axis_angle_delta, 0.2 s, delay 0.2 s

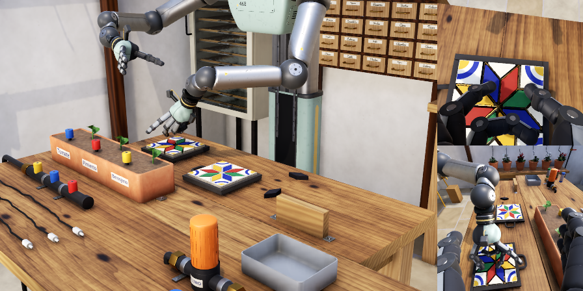R 552 -143 316, 6 95 -31, 100 -4 7, 126, tips 0 -75 145, 23 74 147, 0 74 147, -23 74 147. L 485 -73 69, 2 -58 -82, -100 -5 1, 37, tips 0 28 145, 23 -103 128, 0 -26 147, -23 22 98. Base. Camera 1635 1422 646, -64 -70 -32, -73 68 -2

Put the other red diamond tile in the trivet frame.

right position: 0.0 0.1 0.0; rotation: -0.75 -0.65 -0.10 0.1
left position: 0.3 7.3 3.6; rotation: -0.52 0.08 0.85 3.3; gripper: 3.6; thumb: 0.0 0.0 0.0; index: 0.0 0.0 0.0; middle: 0.0 -0.1 0.0; ring: 0.0 0.0 0.0
base: 0.0 0.0 0.0
